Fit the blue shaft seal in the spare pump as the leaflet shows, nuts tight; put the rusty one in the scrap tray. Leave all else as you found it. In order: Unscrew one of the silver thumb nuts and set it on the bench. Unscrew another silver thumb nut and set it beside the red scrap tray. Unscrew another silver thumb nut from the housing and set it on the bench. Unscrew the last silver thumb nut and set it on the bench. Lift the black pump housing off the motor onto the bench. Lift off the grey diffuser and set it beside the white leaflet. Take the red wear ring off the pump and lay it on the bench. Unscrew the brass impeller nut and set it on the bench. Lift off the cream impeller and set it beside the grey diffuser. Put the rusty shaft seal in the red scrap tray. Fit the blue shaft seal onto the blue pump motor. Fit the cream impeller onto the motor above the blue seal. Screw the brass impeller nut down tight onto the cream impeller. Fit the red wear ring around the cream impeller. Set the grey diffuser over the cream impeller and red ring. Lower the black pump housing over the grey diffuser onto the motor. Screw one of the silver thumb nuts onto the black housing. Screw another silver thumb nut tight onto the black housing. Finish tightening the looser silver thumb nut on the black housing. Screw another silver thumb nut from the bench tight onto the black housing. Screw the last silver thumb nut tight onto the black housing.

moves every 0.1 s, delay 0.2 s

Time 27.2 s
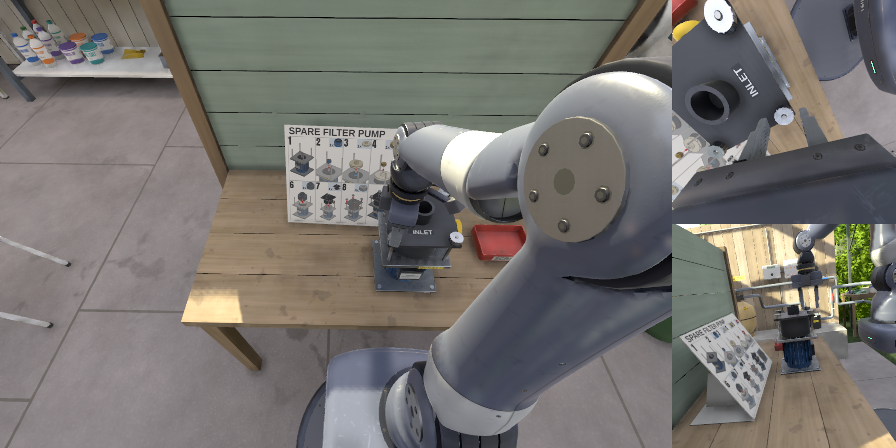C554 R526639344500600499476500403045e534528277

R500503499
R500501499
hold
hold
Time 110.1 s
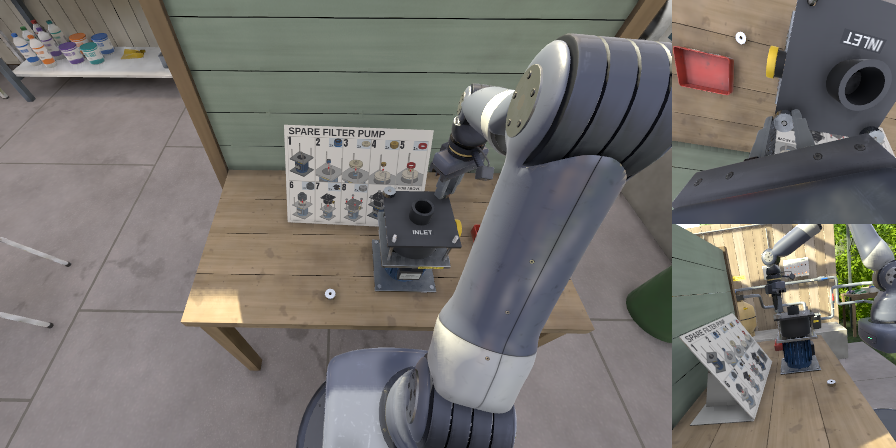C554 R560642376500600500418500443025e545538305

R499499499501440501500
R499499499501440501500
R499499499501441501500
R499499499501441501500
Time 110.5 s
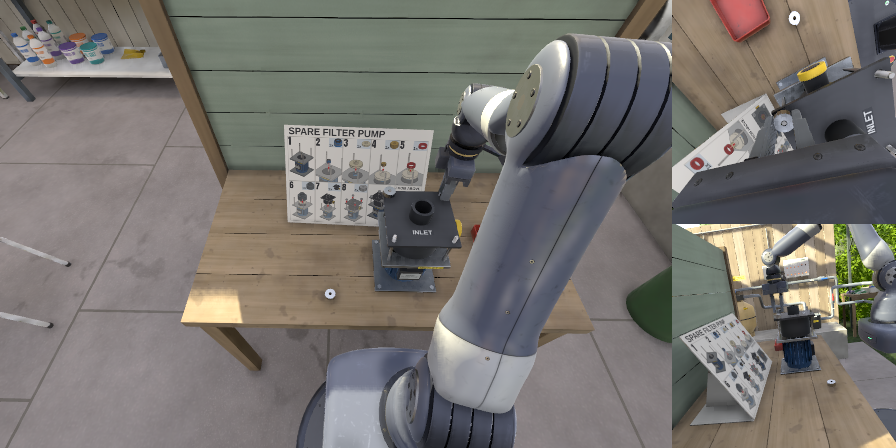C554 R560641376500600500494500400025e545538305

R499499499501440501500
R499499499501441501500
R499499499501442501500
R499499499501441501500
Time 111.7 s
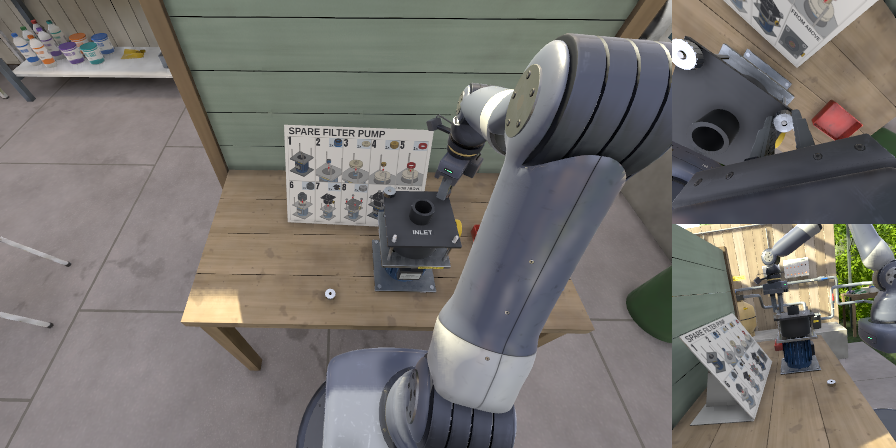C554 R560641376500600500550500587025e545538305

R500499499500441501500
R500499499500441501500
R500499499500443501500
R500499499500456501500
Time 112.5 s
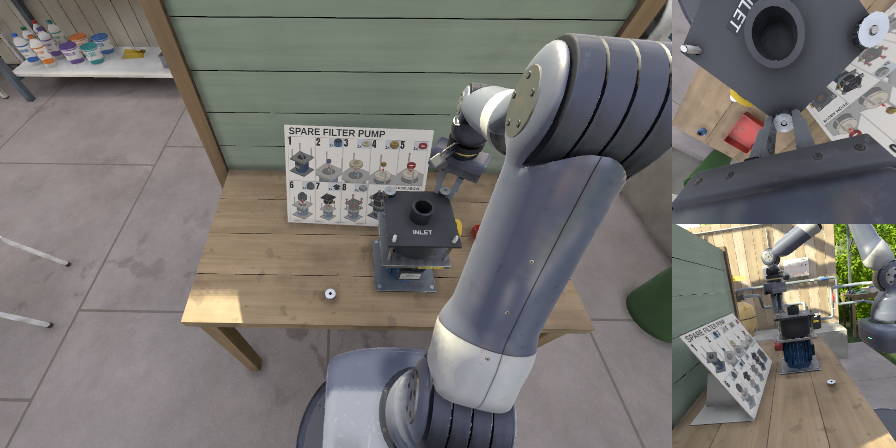C554 R560641376501600500414501551025e545538305

R500499499500510501511
R500499499500522501500
R500499499500538501500
R500499500500552500500
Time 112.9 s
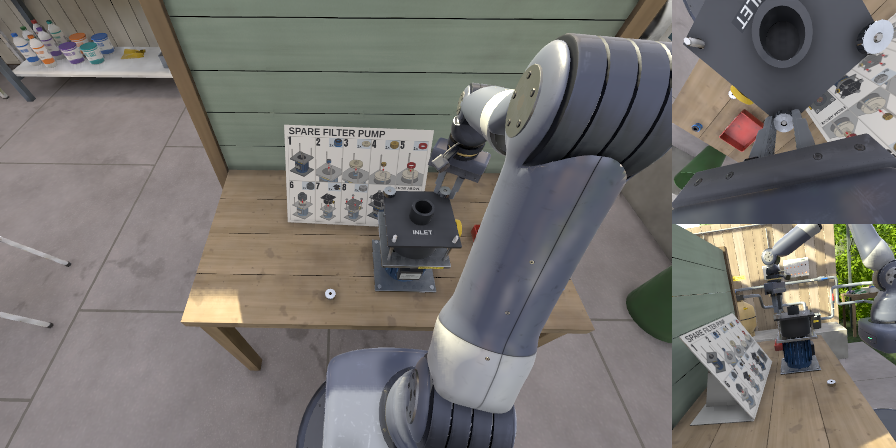C554 R560641376500600500415500552030e545538305

R500500500499558500500
R500500499499558500500
R500500499500558500500
R500499499500558500500
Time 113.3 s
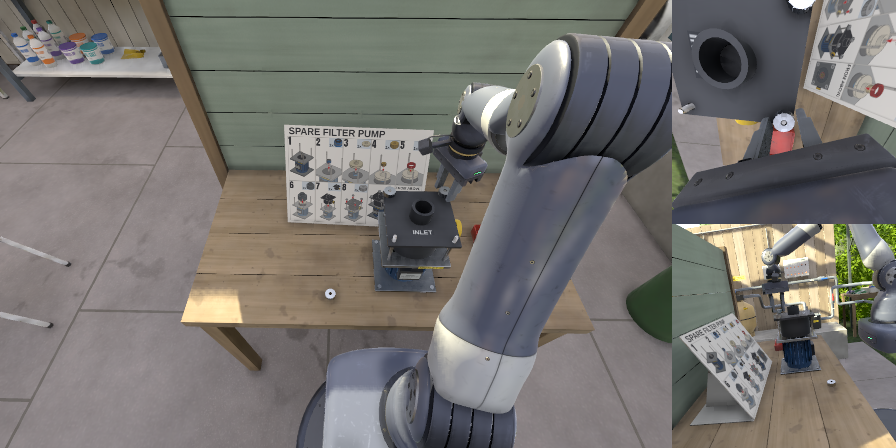C554 R559641376500600500470500596036e545538305

R500499499499558500500
R500499499499558500500
R500500499499558500500
R500500499499559500500
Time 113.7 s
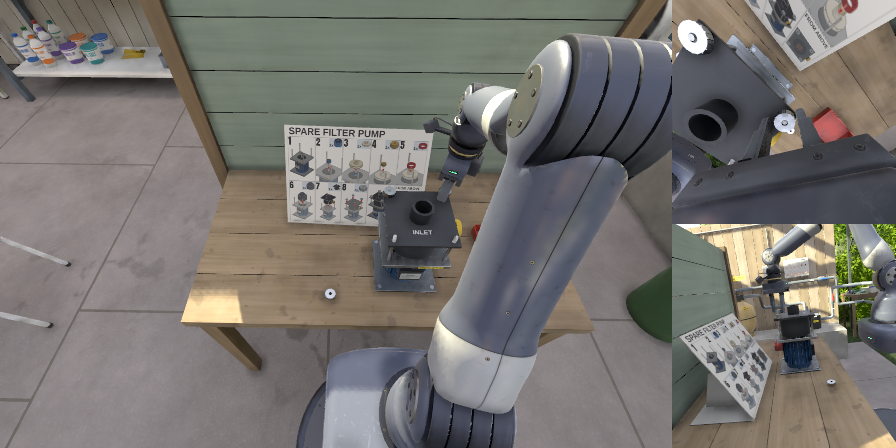C554 R559641376499600500555500583036e545538305

R501499500499558500500
R501499500499558499500
R500500499499558499500
R499500499500558500500
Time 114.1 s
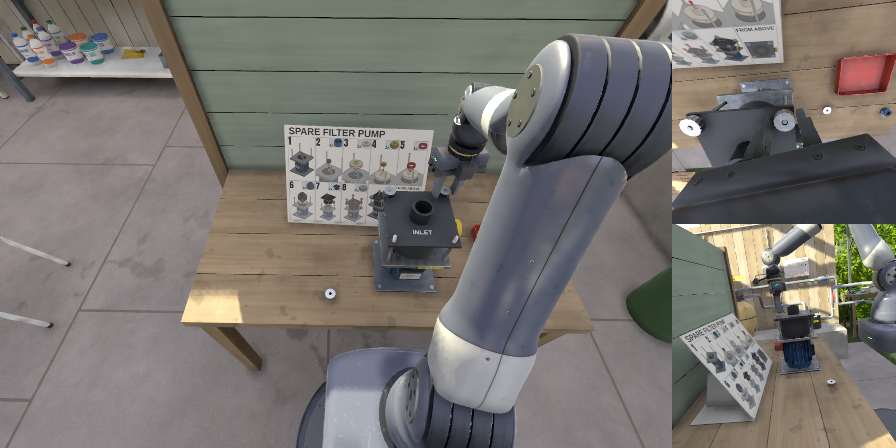C554 R559641376499600500600501509036e545538305

R500499499500559500500
R501499499500560500500
R500499499499559500500
R500499499499559500500
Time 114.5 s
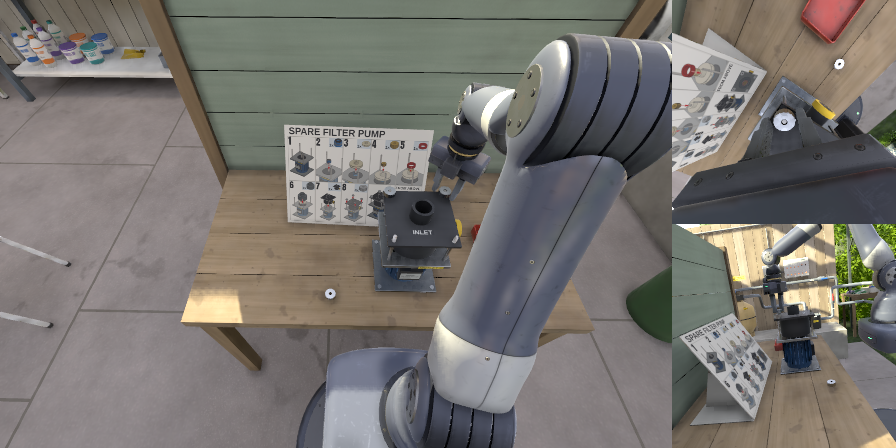C554 R559641376499600500569500428036e545538305

R500500500499558500500
R500500500500558499500
R500500499500558499500
R500499499499558500500
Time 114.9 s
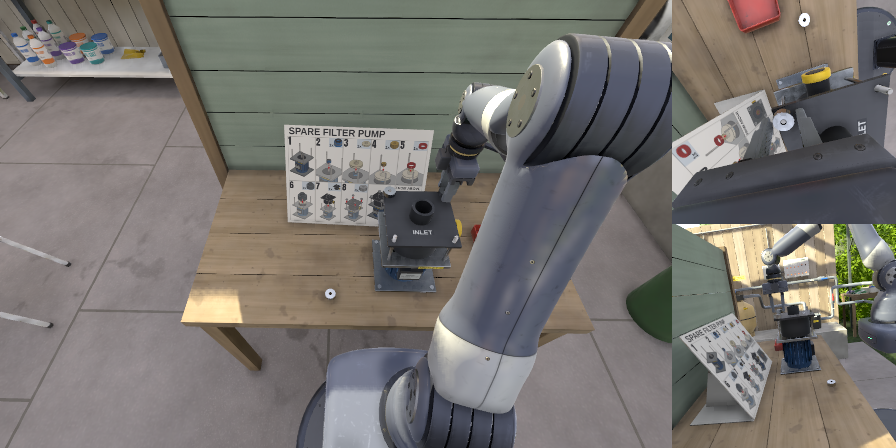C554 R559641376499600500487500401036e545538305

R501499499499559500500
R501499499500555500500
R500499499500543500500
R500500499500528500464
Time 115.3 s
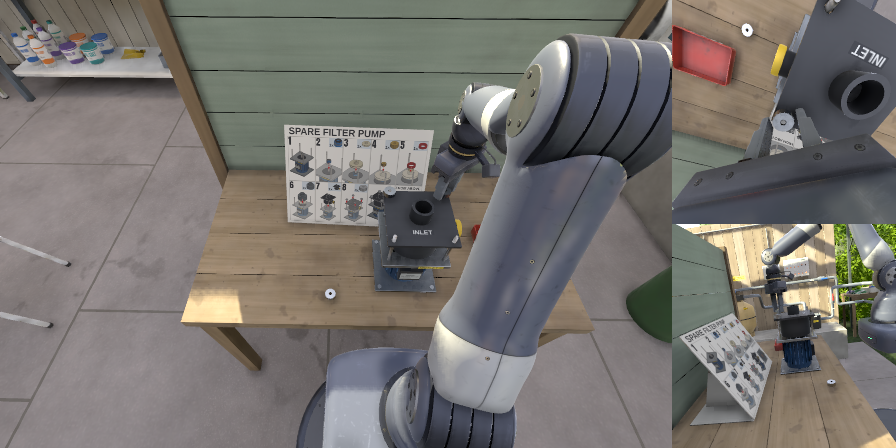C554 R559641376499600500415499448036e545538305

R500500500500505500500
R500499500500483500500
R499499500500463500500
R499499499501448500500
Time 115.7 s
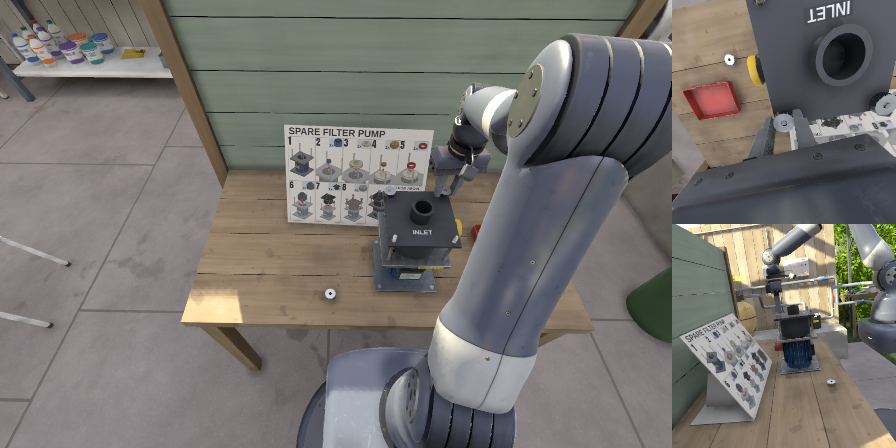C554 R560641376499600500401499486027e545538305

R499499499501442501500
R499499499501440501500
R499499499501440501500
R499499499501440501500
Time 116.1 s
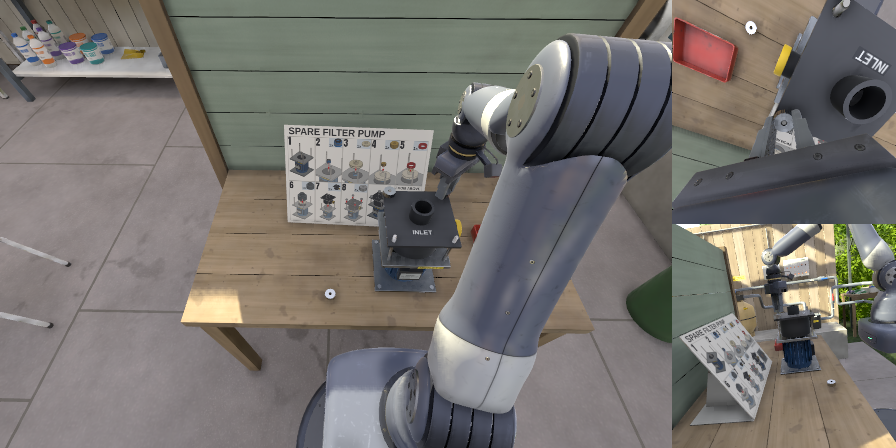C554 R560641376500600500432500426025e545538305

R499499499501441501500
R499499499501441501500
R499499499501440501500
R499499499501441501500
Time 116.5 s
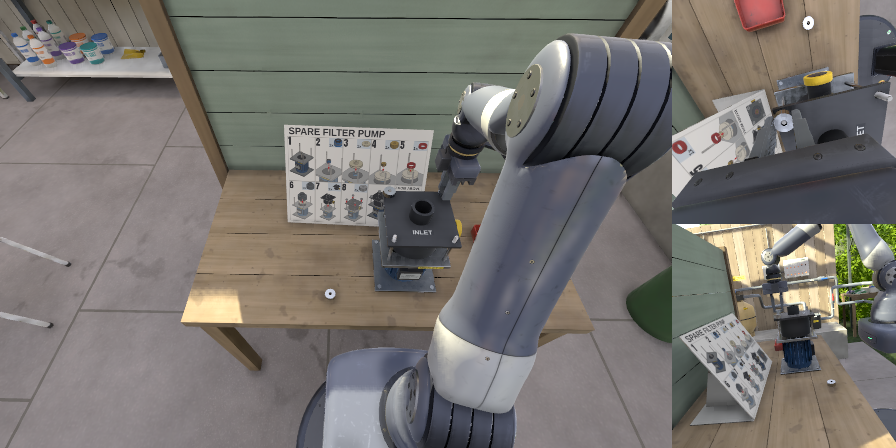C554 R560641376500600500515500401025e545538305

R499499499501441501500
R499499499501442502500
R499499499501441502500
R499499499501440502500
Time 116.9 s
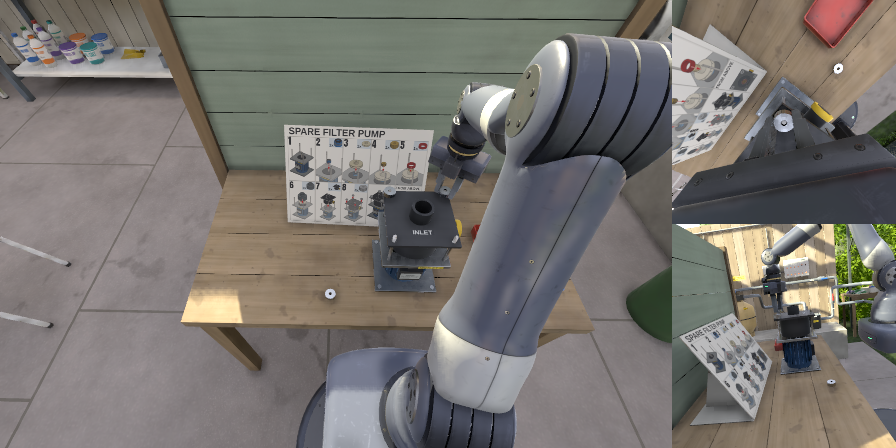C554 R560641376501600500587499450025e544538305

R499499499501441501500
R499499499501442501500
R499499499501441502500
R499499499501442502500
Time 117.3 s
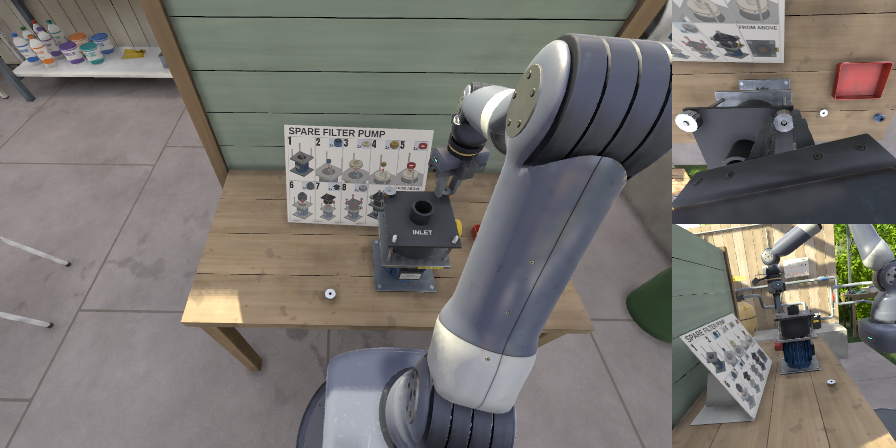C554 R560641376500600500593500537025e544538305

R499499499500441501500
R499499499500441501500
R499499499501442501500
R500499499501442501500
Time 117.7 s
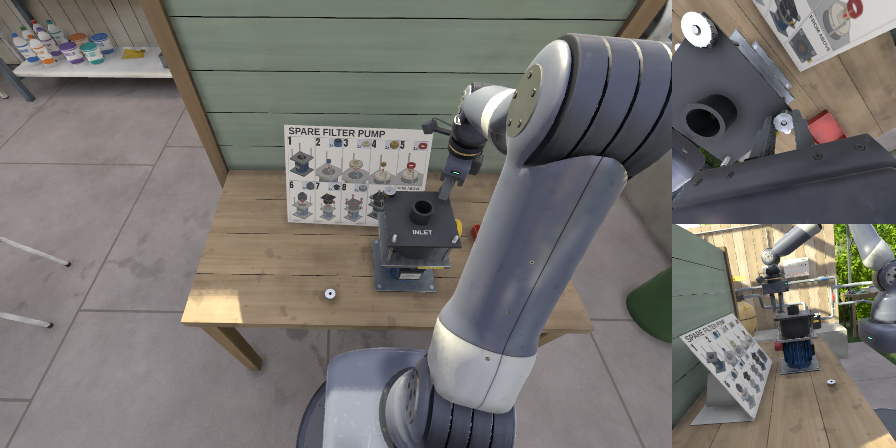C554 R560641376500600500529500596025e545538305

R500499499501441501500
R499499499501444501500
R499499499501456501500
R499499499501471501500
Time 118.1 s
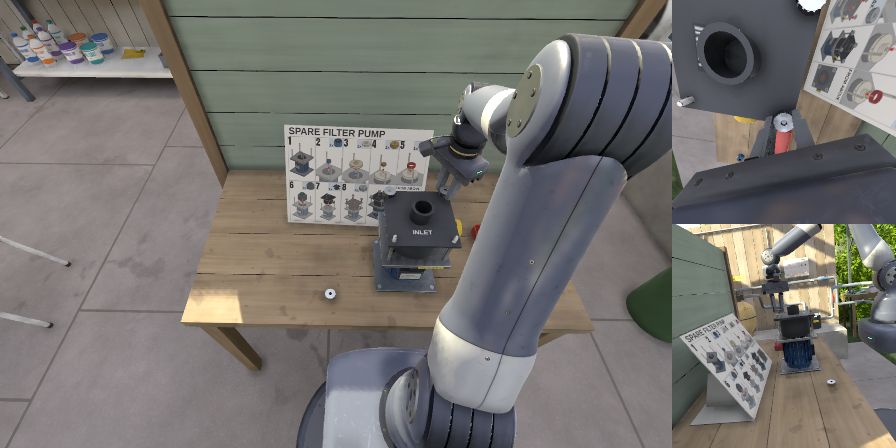C554 R560641376500600500444500583025e545538305

R499499499501485501500
hold
hold
R499499499500506501511
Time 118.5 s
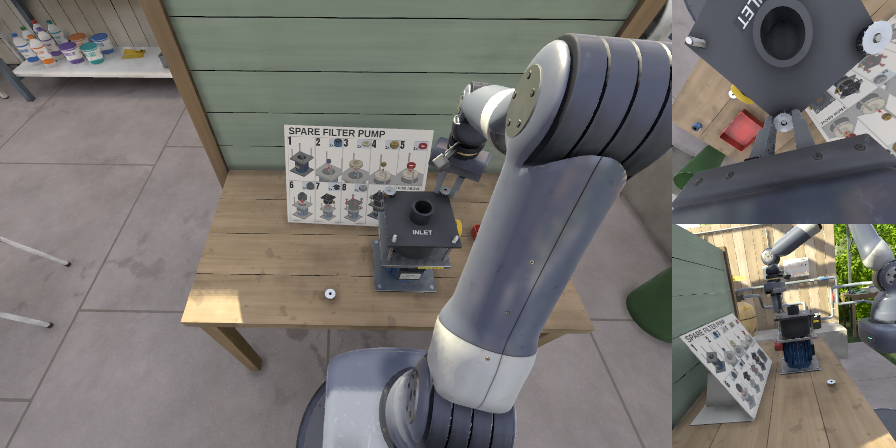C554 R560641376500600500412500547025e544538305

R499499499500515501500
R500499499501532501500
R501499499500547500500
R501500500499554500500
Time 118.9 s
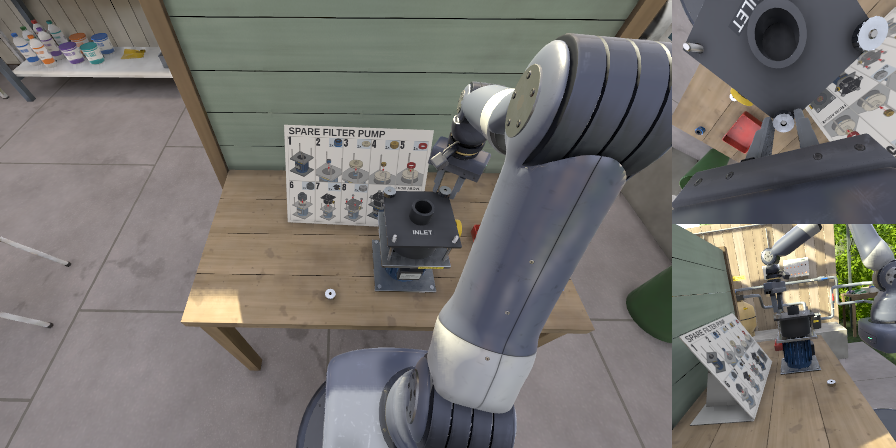C554 R559641376500600499417500556036e545538305

R500500500499555500500
R500499499500556500500
R500499499500555500500
R500500499499554500500
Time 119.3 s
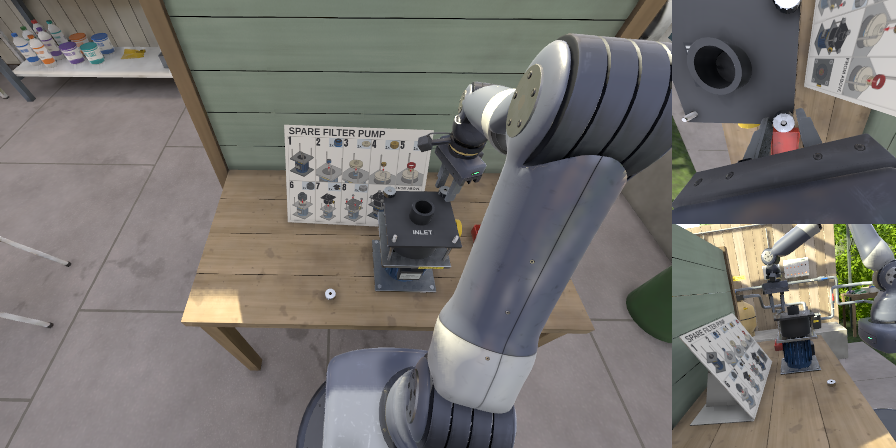C554 R560641376499600500479500598036e545538305

R501500500499555500500
R501499500499555499500
R500499499499555500500
R500500499499555500500
